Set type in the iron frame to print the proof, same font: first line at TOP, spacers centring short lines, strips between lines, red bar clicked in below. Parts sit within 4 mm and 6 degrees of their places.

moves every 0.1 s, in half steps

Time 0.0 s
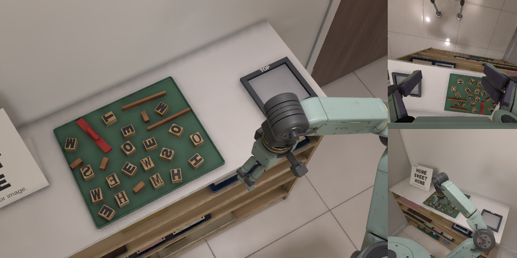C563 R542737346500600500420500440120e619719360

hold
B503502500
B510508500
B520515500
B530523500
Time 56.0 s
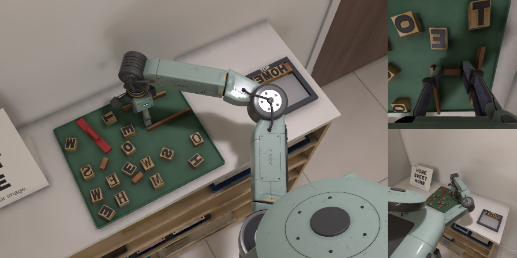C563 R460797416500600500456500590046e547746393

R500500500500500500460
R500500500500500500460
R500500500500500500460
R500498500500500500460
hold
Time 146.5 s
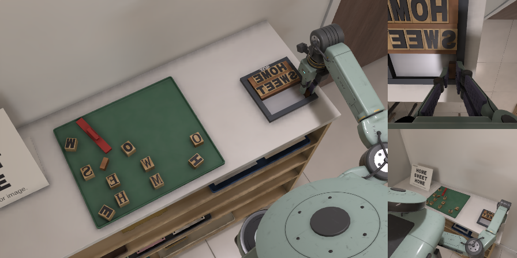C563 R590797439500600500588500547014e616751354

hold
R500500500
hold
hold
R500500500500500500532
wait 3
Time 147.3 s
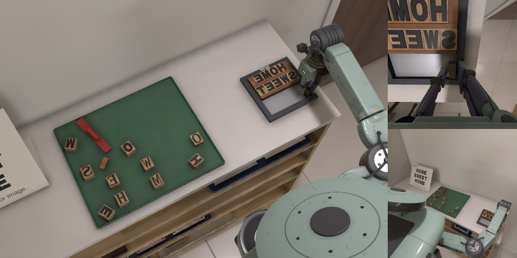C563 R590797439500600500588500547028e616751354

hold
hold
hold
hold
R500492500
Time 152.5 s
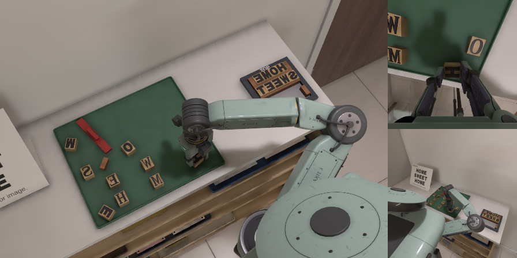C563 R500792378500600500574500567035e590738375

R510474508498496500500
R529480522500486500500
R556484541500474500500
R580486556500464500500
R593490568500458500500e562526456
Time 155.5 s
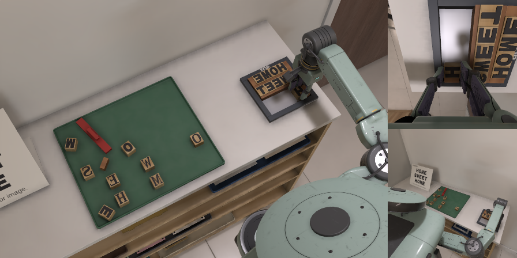C563 R584796436500600500453500588035e616750353

R504508501
R502504500
R502502500
hold
hold
hold
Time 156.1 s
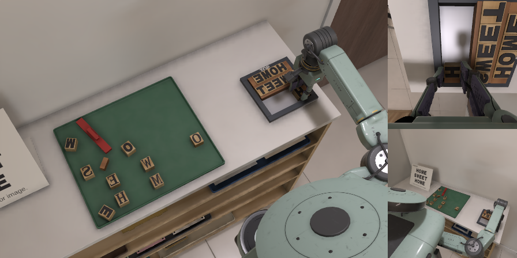C563 R585797436500600500453500588035e616750353

R500500500500500500510
R500500500500500500506
hold
hold
R500492500
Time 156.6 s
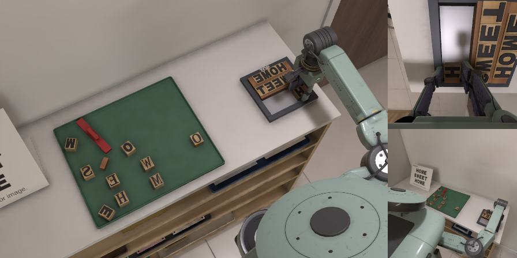C563 R585797436500600500453500588041e616750353

R500478500
R496470499
R487478495
R464484487500498500500
R436486477500496500500
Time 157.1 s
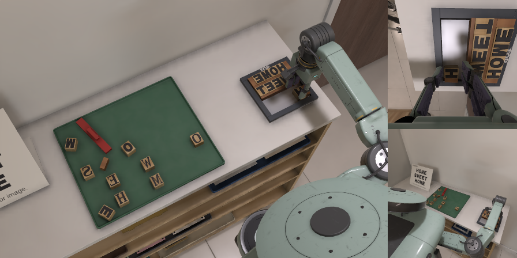C563 R579791434500600500452500588041e615747353

R409486467500496500500
R391488460498496500500
R384490458498494500500
R382492458
R384494458500496500500
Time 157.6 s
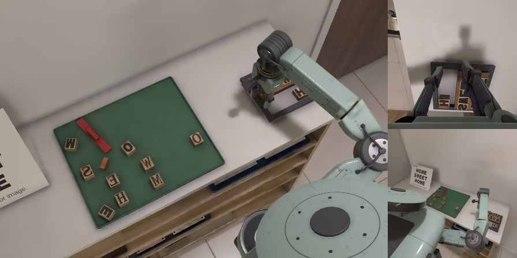C563 R549788424501600500449500586041e610743358

R382496456500494502500
R382496458498494502500e457478538
R384498458498494500500
R382502458498494500500
R380502456500494502500
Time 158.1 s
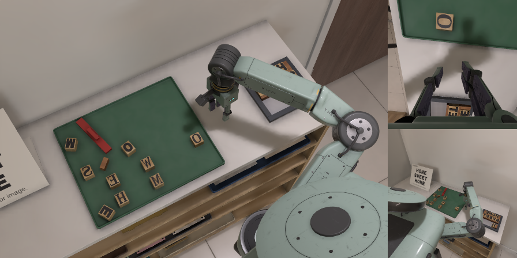C563 R516788412501600500444501583041e597737369

R384502458500496502500e435514557
R382502456498494502500e423516560
R385506459498494502500e416500549
R382506458500494502500e408490540
R380504456500494502500e400512546
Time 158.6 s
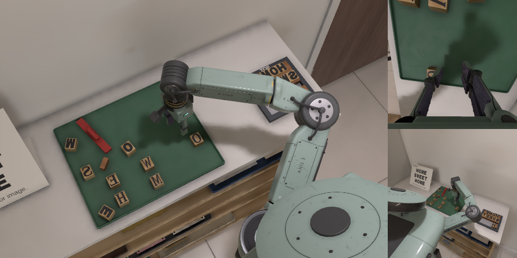C563 R484789401500600500439500580041e575737383

R380504456500494500500e393524546
R386506457500496500500
R389506459500496502500
R400504464500496502500
R420504472500496502500
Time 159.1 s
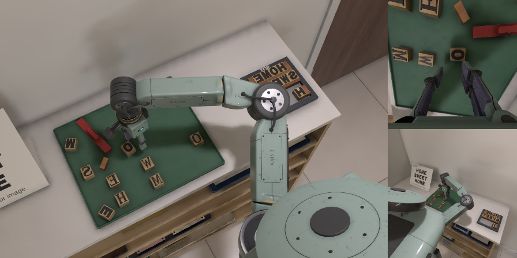C563 R454790390501600499436501577041e546739391

R447502481
R474502491500498502500
R489502496
hold
hold
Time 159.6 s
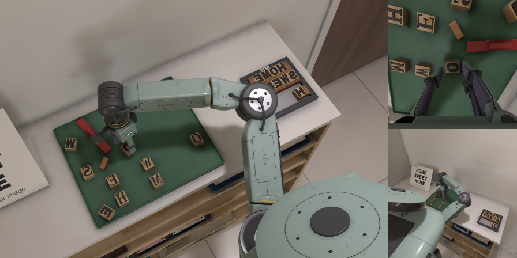C563 R449791388500600500435500576041e538739391

hold
R498512502500500500505
R498522500
R498526500
R500522500
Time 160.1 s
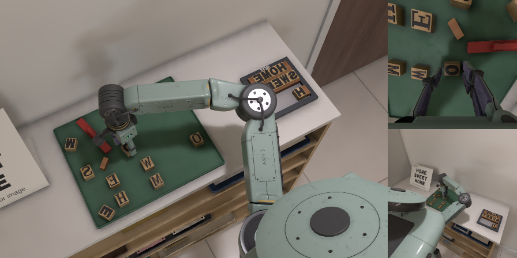C563 R448794388500600500435500576046e538741391

R502518500
R500512500
R500506500
hold
hold
R500500500500500500460
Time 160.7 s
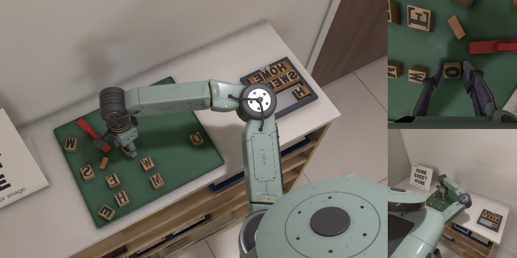C563 R449797388500600500435500576046e539742392

R500500500500500500460
R500500500500500500460
R500500500500500500460
hold
hold
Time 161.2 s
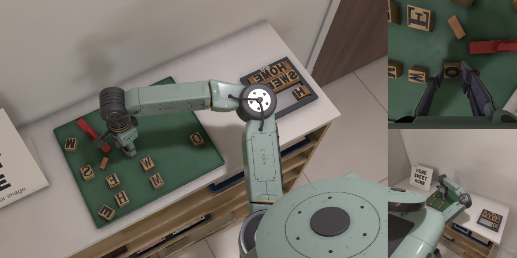C563 R449797388500600500435500576035e539742392

hold
hold
R500498500
R500490500
R500480500
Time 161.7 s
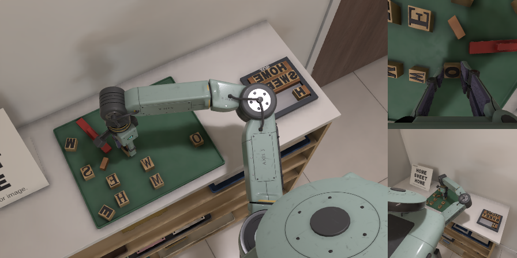C563 R449796388500600500435500576035e539742392

R500468500
R500464502
R509470504500502500500
R522480507
R553484519500502500500
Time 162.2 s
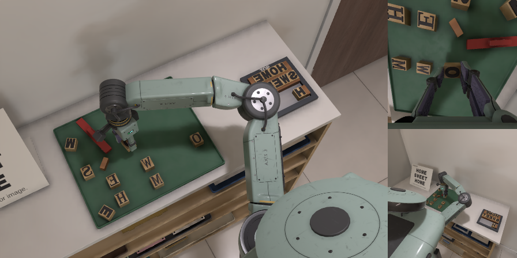C563 R451789389500600500436500577035e541739391

R586486530500504500500
R607488538500506500500
R616490542500506498500
R622492543500506498500
R620494544500506498500
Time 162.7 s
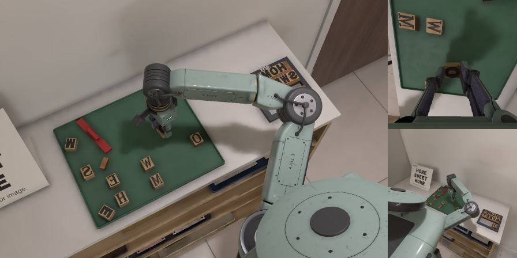C563 R480786399499600501440499580035e568739387

R620496544500506498500
R624500545498506498500
R624500545500506498500
R620502544500506498500
R620504544500506498500
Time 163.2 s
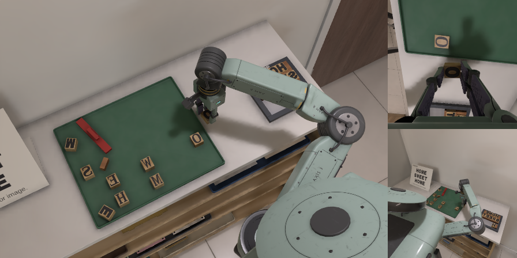C563 R510785409500600500444500583035e594745375

R622506545500504500500e567500442
R620506544500506500500e558484438
R620504544502506498500e550496446
R622506545502506498500e544512456
R620506546500506500500e535516464
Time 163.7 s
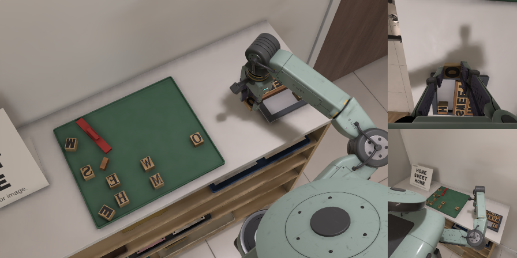C563 R543787421500600500448500586035e609746360

R618506544500506500500e530514467
R613506541502506498500e521490465
R591506533502504498500e511480473
R571504526e507490484
R542504515500502498500
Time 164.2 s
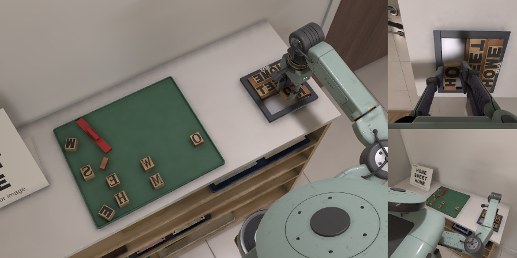C563 R574788432499600500452500588035e614746353

R520504508
R505502503
R500500502502500500500
hold
hold
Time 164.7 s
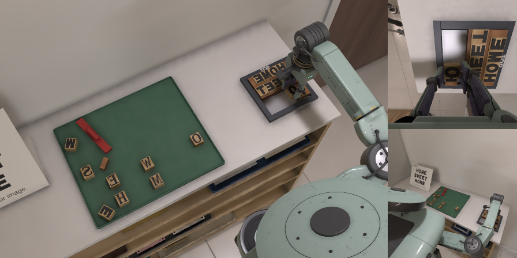C563 R577789433500600500453500588035e615746353

R500514500
R500528500
R500534500
R500528498
R502520500
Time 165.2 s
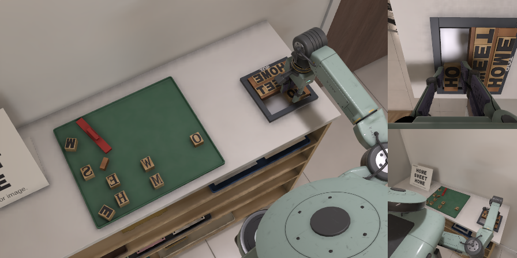C563 R577794433500600500453500588035e616749353

R506512501
R506508501
hold
hold
R500500500
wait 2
R500500500500500500510
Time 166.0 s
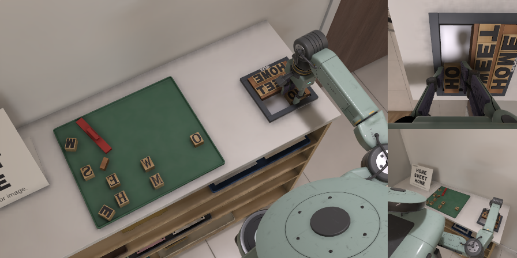C563 R578797433500600500453500588035e616750352

R500500500500500500506
hold
hold
R500492500
R500478500
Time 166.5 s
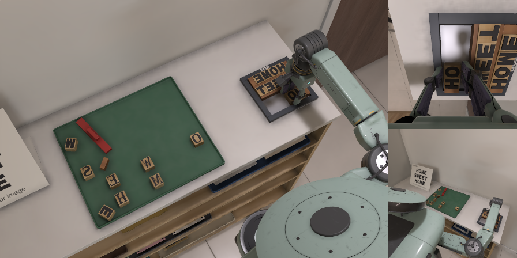C563 R578796433500600500453500588041e616750352

R496472499
R487478497
R463484490500504500500
R429488483500508500500
R401488476500510500500
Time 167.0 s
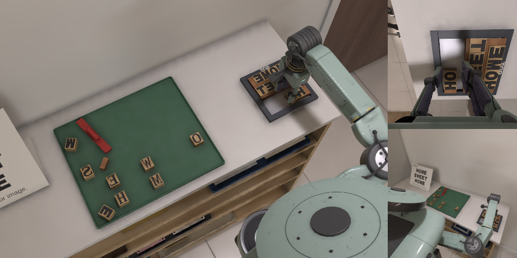C563 R572791431500600500455500589041e614746354

R385490472498510500500
R376490467498510500500
R374490468500512500500
R375492470500512502500
R377494469500512502500
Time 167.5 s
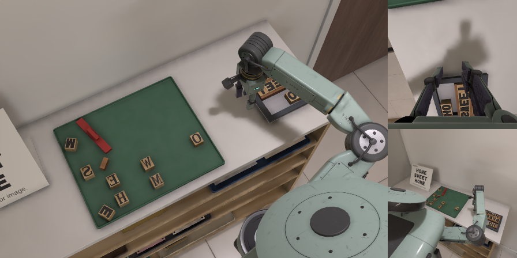C563 R536788423500600500465500594041e603740364

R379498469498512502500
R377498469498512500500e434498555
R375498470500512500500e427506559
R374500468500510502500
R379502469500510502500
